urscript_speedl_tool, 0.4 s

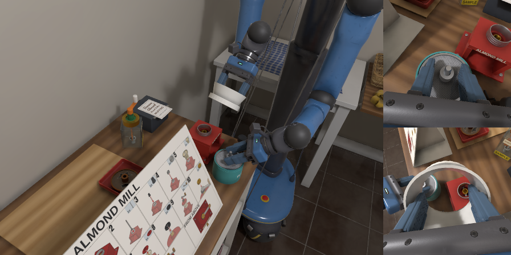R 150 540 785, -40 77 -50, -78 0 63, 70. L 169 690 659, -78 60 17, 21 0 98, 42. Base. Camera 1628, 4 66 75, 100 -6 0

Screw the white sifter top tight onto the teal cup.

speedl(in_tool([0.009, -0.082, 0.103, 0.11, -0.61, -0.20]), a=5) # right
rq_move(34) # right
speedl(in_tool([-0.024, 0.006, -0.098, 0.05, 0.08, -0.04]), a=5) # left
rq_move(34) # left
set_base([0.000, 0.000, 0.000])
